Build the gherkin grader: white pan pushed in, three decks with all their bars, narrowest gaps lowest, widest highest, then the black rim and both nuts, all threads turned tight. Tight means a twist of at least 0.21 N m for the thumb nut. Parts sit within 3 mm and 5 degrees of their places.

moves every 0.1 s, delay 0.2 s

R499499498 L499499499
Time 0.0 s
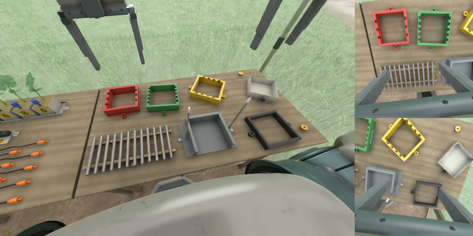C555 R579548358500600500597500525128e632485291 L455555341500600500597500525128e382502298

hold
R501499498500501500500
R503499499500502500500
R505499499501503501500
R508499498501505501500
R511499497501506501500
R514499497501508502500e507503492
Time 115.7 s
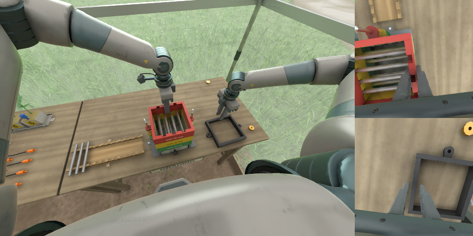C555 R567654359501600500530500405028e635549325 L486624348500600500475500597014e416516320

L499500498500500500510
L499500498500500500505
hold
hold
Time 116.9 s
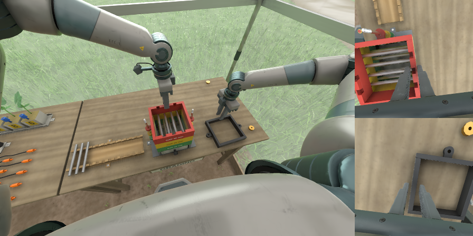C555 R567654359501600500530500405028e635549325 L485610347500600500477500597019e412509317

L446488474497522495500
L443501472497523495500
L443511472497524495500
L443520472496524495500e441527474
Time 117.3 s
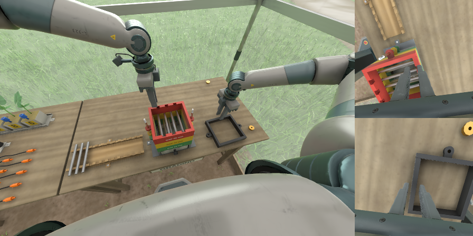C555 R567654359501600500530500405028e635548325 L472604341504600497496503600019e399507311

L442525472496524495500e443530472
L442529471496524495500e446532470
L441531471497524495500e448533467
L441531471497524495500e452533465
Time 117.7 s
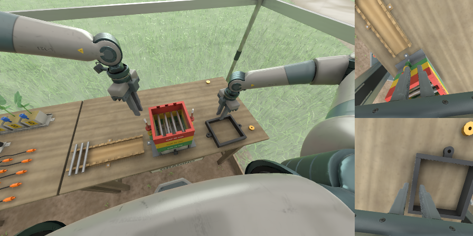C555 R567654359500600500530500405028e635549325 L451612332509599491526507596019e374517299

L442531472497524495500e456532464
L442531471497524495500e459531462
L442531471497524495500
L441531471497524495500
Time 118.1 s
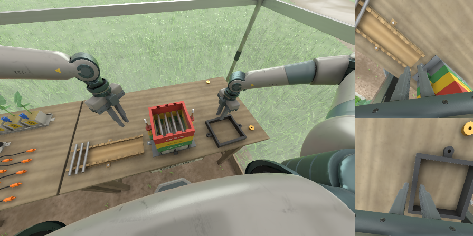C555 R567654359501600500530500405028e635549325 L433622323512598485551507586019e359527287

L441531472497524495500
L441530472497524496500e474525463
L441530472497524496500e476521462
L441530472497524496500e481519466
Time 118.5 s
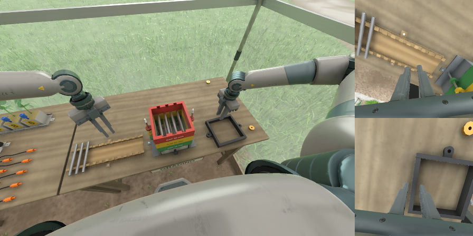C555 R567653359501600500530500405028e635549325 L417631316513597479570506571019e350535277

L441531471497524495500e483519466
L441531471497524495500e485517468
L441531472497524495500
L444531473497522496500
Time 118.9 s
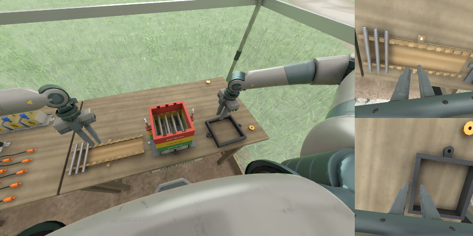C555 R567653359501600500530500405028e635548325 L395642306511595472588503548019e342543262

L451531476498519497500
L468529484499513498500e495522487
L485526492e500520497
L497525498e502520505
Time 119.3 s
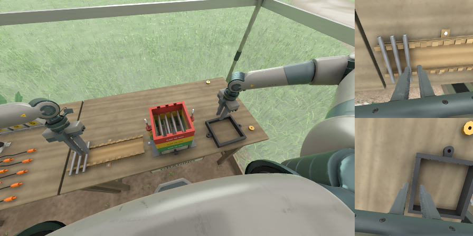C555 R567654359501600500530500405028e635549325 L380653299509594467596500528019e339549254

L501524500e503513509
L501518499e503510508
L500510499
hold
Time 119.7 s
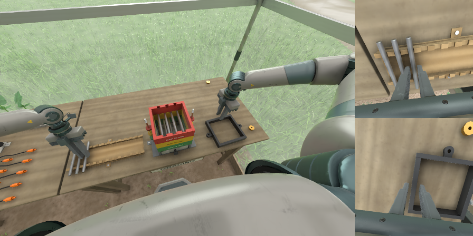C555 R567654359501600500530500405028e635549325 L379660298509594466597500525019e339554255

hold
hold
hold
hold
L500499500500500500481
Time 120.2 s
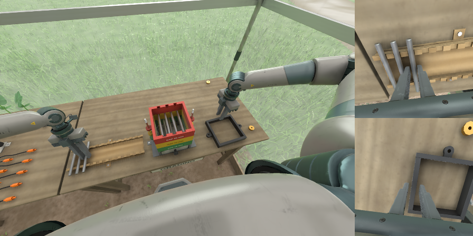C555 R567654359501600500530500405028e635549325 L379662298509594467597500525019e339554255

hold
hold
L501499499
L501497499
L501484499
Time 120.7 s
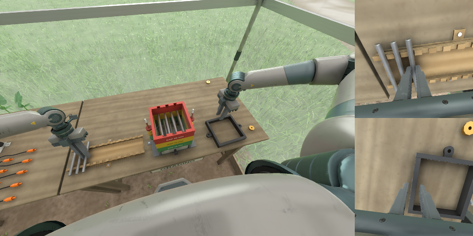C555 R567654359501600500530500405028e635549325 L378662298509594467597500525011e339554255

L503468500
L516458503
L531454506
L545455510e508482523
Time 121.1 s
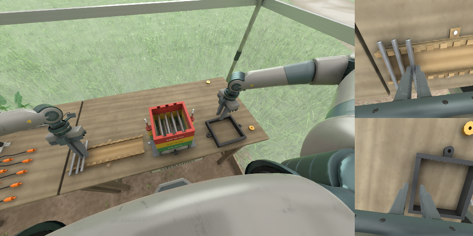C555 R567654359501600500530500405028e636549325 L380654299509594467597500525011e339552254

L553457513e512481532
L556459513e515480537
L558460513e519480541
L559460513
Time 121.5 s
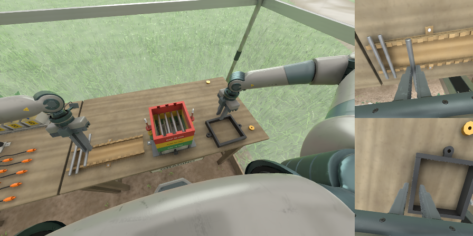C555 R567654359501600500530500405028e635548325 L393642302508594467597500525011e340547259

L559460513
L559460513
L558460513e528478542
L558460513e531476542
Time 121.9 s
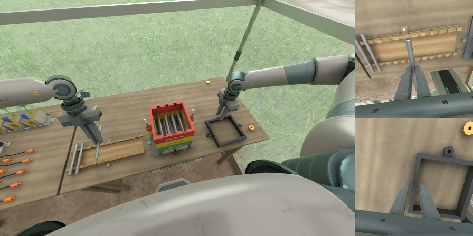C555 R567654359501600500530500405028e635549325 L414628307508594467597501525011e348539275

L558460513e535475542
L559460513e536475540
L559461513e539476539
L559461513e542476538
